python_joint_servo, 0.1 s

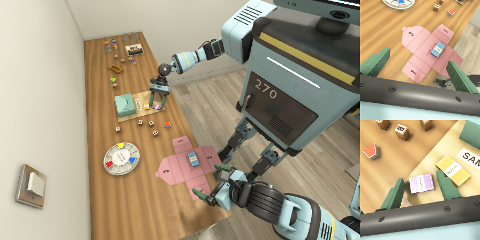R joints -16 48 19 95 -89 54 -63, 352 -488 828, 55 43 -71, 61 -79 0, 61. L joints 46 35 -42 114 -108 68 -25, 431 56 988, 17 -73 -67, -98 -22 -1, 110. Torso joints 504. Base. Camera 621 171 1573, -34 -51 -79, -83 55 0
right.servo_j([-0.282, 0.840, 0.339, 1.653, -1.547, 0.950, -1.101])
right.gripper.move(0.061)
left.servo_j([0.805, 0.603, -0.735, 1.985, -1.892, 1.186, -0.434])
left.gripper.move(0.110)
torso.move(0.504)
base.move(0.000, 0.000, 0.000)

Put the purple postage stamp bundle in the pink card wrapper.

right.servo_j([-0.269, 0.832, 0.321, 1.637, -1.551, 0.942, -1.112])
